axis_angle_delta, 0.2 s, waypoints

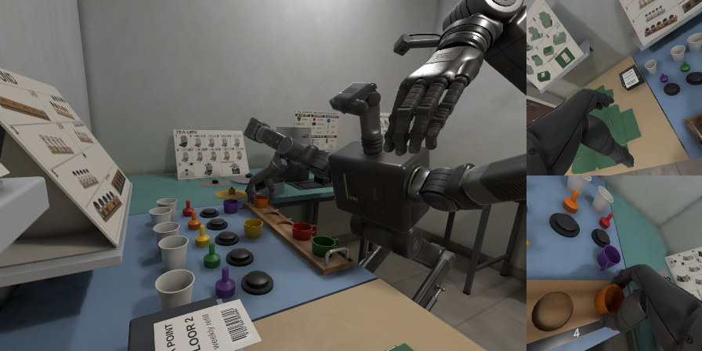R 412 -248 41, -8 -7 -99, 70 -71 0, 47, tips 16 13 125, 24 76 126, 6 75 126, -10 43 56, -22 42 51. L 516 300 303, 0 -1 -100, -100 0 0, 96, tips 15 12 123, 21 -106 124, 4 -106 125, -13 -107 122, -28 -104 102. Base. Camera 914 475 327, -56 -80 -21, -82 57 3

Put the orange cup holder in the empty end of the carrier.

right position: 0.0 0.0 -0.1; rotation: 0.22 0.87 0.43 0.1; gripper: 5.2; thumb: 0.0 -0.3 0.0; index: 0.0 0.2 0.0; middle: 0.0 0.4 0.0; ring: 0.0 0.0 0.0; little: 0.0 0.0 0.0
left position: 0.0 0.0 0.0; rotation: 0.82 0.55 0.16 0.4
base: 0.0 0.0 0.0
